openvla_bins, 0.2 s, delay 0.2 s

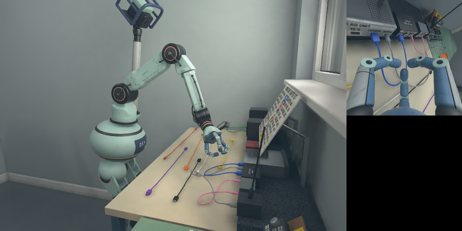R 210 169 1048, 25 67 -70, -88 -15 -46, 15, tips 0 -16 133, 14 8 132, -14 8 132. Base. Camera 487, -3 -98 -21

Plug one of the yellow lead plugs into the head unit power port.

132 128 148 144 157 137 28 128 128 128 128 128 128 128 128 128 128 128 128
